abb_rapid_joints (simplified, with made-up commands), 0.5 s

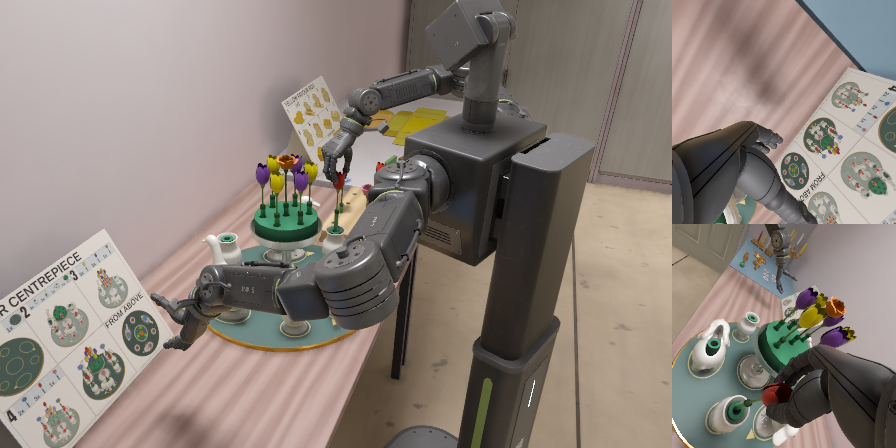R joints 106 44 -108 113 111 -46 -22, 449 -60 242, 0 -3 -100, 13 99 -3, 20, tips 13 21 105, 20 54 106, 6 54 106, -8 35 49, -18 34 45. L joints 83 119 -109 121 60 -29 -153, 359 543 166, 96 17 -22, 21 3 98, 81, tips 13 12 103, 17 -91 104, 4 -92 105, -11 -92 102, -23 -90 84. Torso joints 754. Base. Camera -456 1015 864, 57 -67 -48, -75 -66 3
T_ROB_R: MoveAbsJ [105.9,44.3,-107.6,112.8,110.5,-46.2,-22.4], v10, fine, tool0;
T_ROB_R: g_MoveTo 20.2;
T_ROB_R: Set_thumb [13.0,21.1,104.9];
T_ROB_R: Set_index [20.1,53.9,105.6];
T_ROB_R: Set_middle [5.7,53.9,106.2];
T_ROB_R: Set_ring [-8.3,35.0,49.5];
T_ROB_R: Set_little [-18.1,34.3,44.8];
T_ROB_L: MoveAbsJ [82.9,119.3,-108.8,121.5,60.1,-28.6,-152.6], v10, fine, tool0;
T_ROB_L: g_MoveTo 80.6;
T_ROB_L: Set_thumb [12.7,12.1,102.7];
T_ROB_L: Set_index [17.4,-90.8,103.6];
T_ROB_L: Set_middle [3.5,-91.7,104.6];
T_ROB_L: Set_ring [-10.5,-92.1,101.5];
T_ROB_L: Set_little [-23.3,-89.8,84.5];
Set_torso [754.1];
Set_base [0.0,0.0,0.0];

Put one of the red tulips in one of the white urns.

T_ROB_R: MoveAbsJ [106.8,43.8,-109.4,112.8,110.7,-45.0,-22.5], v20, fine, tool0;
T_ROB_R: g_MoveTo 5.1;
T_ROB_R: Set_thumb [13.5,28.9,103.6];
T_ROB_R: Set_index [19.7,50.4,104.7];
T_ROB_R: Set_middle [5.4,48.8,104.5];
T_ROB_R: Set_ring [-8.3,35.0,49.3];
T_ROB_R: Set_little [-17.7,33.9,45.2];
T_ROB_L: MoveAbsJ [82.9,119.2,-108.9,121.4,60.0,-28.5,-152.5], v10, fine, tool0;
T_ROB_L: Set_thumb [12.8,12.2,102.8];
T_ROB_L: Set_index [17.4,-90.8,103.7];
T_ROB_L: Set_middle [3.6,-91.0,104.5];
T_ROB_L: Set_ring [-10.5,-92.2,101.5];
T_ROB_L: Set_little [-23.4,-89.7,84.6];
Set_base [0.1,0.0,0.0];
